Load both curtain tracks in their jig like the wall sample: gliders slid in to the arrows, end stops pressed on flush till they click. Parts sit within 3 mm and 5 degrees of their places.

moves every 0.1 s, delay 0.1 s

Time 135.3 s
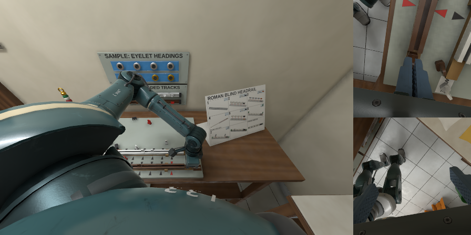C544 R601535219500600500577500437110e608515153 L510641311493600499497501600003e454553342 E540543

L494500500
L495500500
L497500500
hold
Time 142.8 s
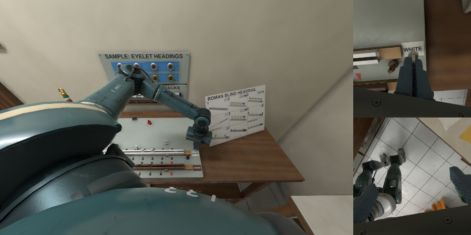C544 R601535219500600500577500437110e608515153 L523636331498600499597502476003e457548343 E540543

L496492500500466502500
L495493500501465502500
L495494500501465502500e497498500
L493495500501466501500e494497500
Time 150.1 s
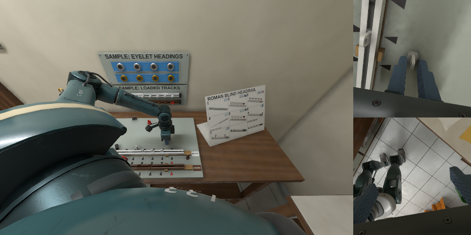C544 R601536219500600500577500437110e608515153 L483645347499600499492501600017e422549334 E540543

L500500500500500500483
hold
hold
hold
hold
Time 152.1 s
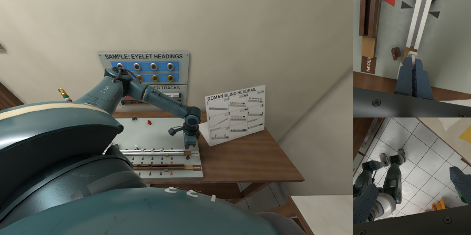C544 R601536219500600500577500437110e608515153 L512639331492600498497502600003e449551342 E540543

L500510500
hold
hold
hold
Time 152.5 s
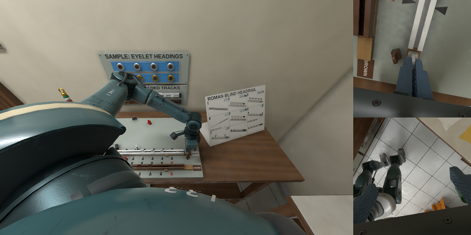C544 R601536219500600500577500437110e608515153 L512642331493600499497501600003e450553342 E540543

L498501500
L496500500
L494500500
L494500500
L494500500
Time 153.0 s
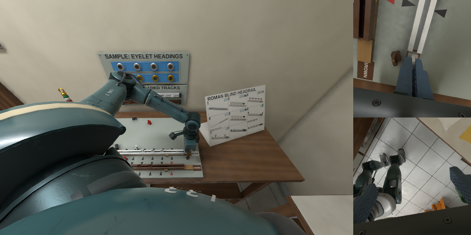C544 R601536219500600500577500437110e608515153 L510642331493600498497501600003e448552342 E540543

L494500500
L495500500
L497500500
hold
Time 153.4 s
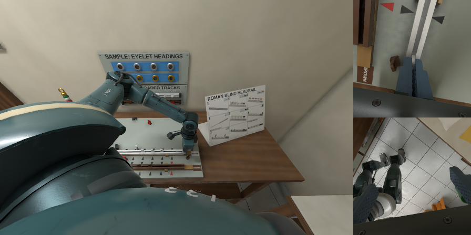C544 R601536219500600500577500437110e608515153 L508642331493600498497501600003e446552341 E540543

hold
L491500499501500499500
L481500499501500498500
L471500500500500497500
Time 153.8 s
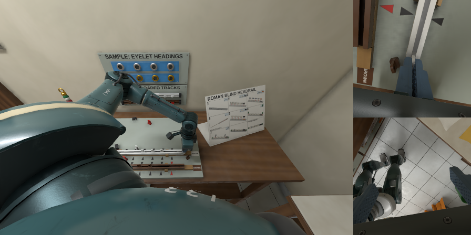C544 R601536219500600500577500437110e608515153 L505642331494600499497501600003e441552341 E540543

L466500500500500496500
L470500500
L479500500500500498500
L490500500
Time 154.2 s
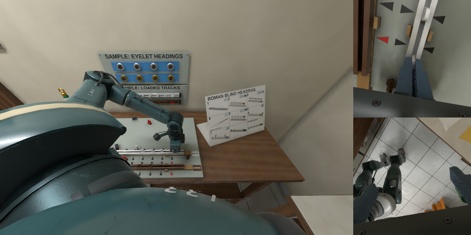C544 R601535219500600500577500437110e608515153 L493642330498600499497501600003e428550336 E540543

L497500500
hold
hold
L500500500501500500511
hold
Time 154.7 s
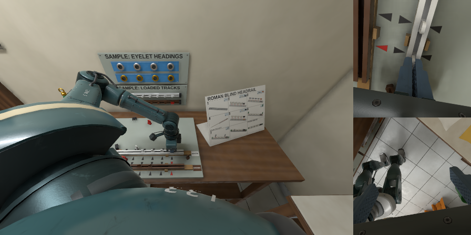C544 R601536219500600500577500437110e608515153 L491642330499600499497501600003e427550336 E540543

L500500500500500500500
hold
hold
hold
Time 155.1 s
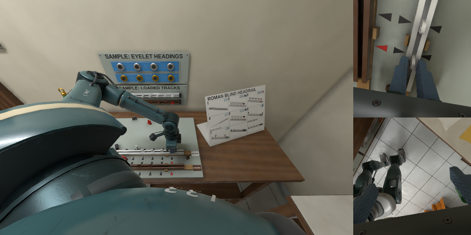C544 R601536219500600500577500437110e608515153 L491642330499600500498500600014e427550336 E540543

L502490499
L507481498500497500503
L522482494500486500500e515496507
L537490490500475500500e534500513
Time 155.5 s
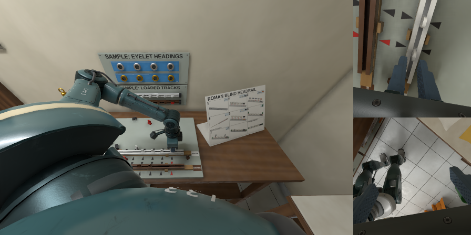C543 R601535219500600500577500437110e608515153 L496636329499600500489500599017e429549337 E540543

L543497489500471500500e543505513
L540503489499472500500
L528509492499480500500
L517512495500490500500
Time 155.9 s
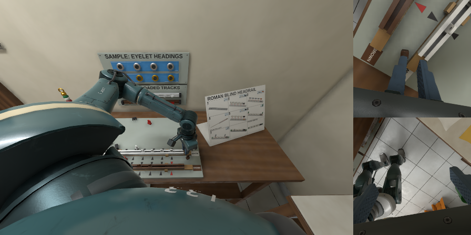C544 R601535219500600500577500437110e608515153 L511637325499600499453500588017e445552341 E540543

L507508498
L502503499500499499500
hold
L500500500
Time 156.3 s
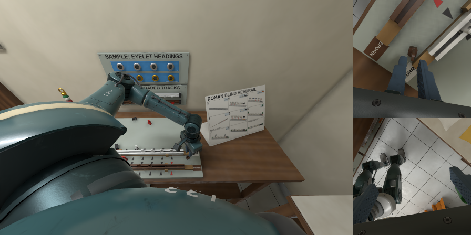C544 R601535219500600500577500437110e608515153 L513639325499600499450501587017e447553341 E540543

L500501500
L500507500
L499513500
L499514500
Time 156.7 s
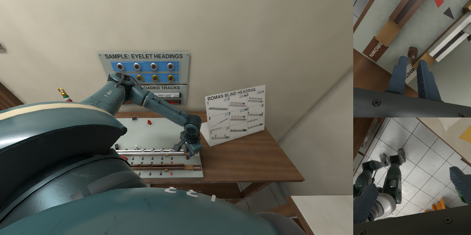C544 R601535219500600500577500437110e608515153 L513642325499600499450500587017e447555341 E540543

L500511500
L500507500
hold
hold
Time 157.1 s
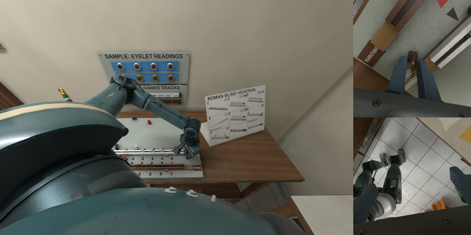C544 R601535219500600500577500437110e608515153 L513645325499600499450501587017e448556341 E540543

L500499500500499500483
hold
L500500500
hold
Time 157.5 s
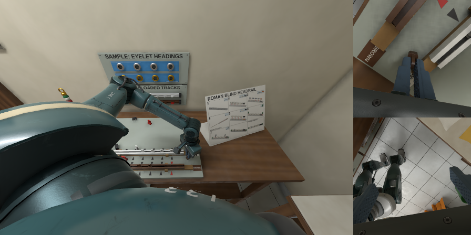C544 R601535219500600500577500437110e608515153 L513645325499600499450500586004e448556341 E540543

hold
hold
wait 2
L500490500
L500480499500502500500
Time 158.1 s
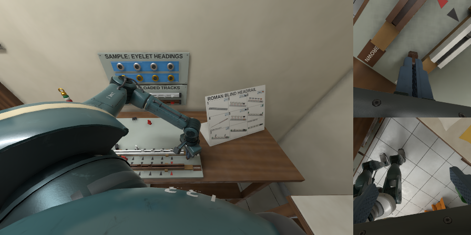C544 R601535219500600500577500437110e608515153 L513645324499600499450500586003e448556341 E540543

L499470494500509501500
L499467486500517502500e500482503
L499478476500525503500e510487503
L498495470499528504500e517497502
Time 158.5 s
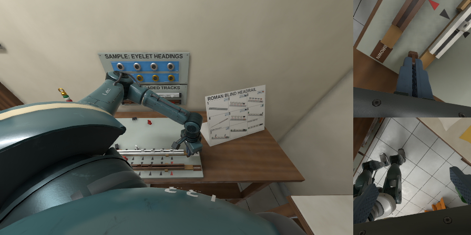C544 R601535219500600500577500437110e608515153 L513634322498600499461500592003e447551342 E540543

L498514475499524504500
L499525483499517503500
L499525492499509501500
L500518498
